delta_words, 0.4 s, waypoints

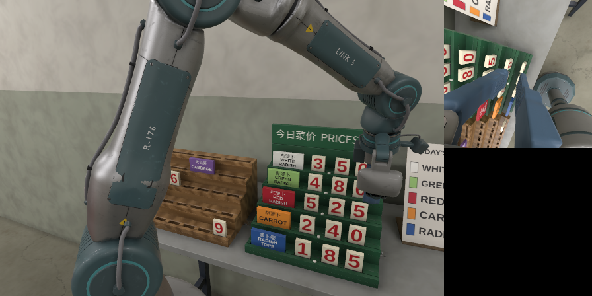R 315 343 562, 11 97 21, -42 23 -88, 20. Base. Camera 593, -2 35 94, 100 6 0

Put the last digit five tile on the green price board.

R right 3 up 22 near 2 tipaway 2 tipright 1
